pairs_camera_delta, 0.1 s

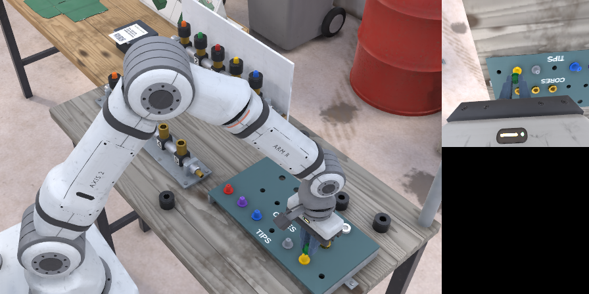R 185 208 1143, 0 72 70, -64 -54 55, 12. Base. Camera 1048, -1 -72 -70

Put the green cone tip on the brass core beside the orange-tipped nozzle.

position x=-35 y=-34 z=+26 rotation rx=+0.2 ry=-0.1 rz=+0.1 grip=-12 | base forward=+0 left=+0 turn_left=+0.0
